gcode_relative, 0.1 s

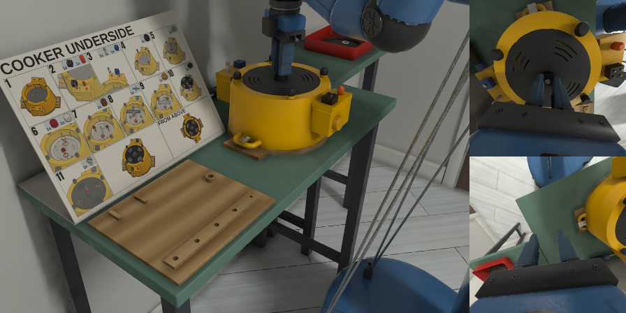R 300 -285 184, 0 0 -100, 38 93 0, 38. L 419 -55 148, 0 0 -100, -79 61 0, 19. Base. Camera 88 840 520, 38 -75 -54, -89 -45 0

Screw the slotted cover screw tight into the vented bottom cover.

T2 G91 G1 X0.0 Y0.0 Z0.0 A-0.2 B-0.1 C12.7 S19.4
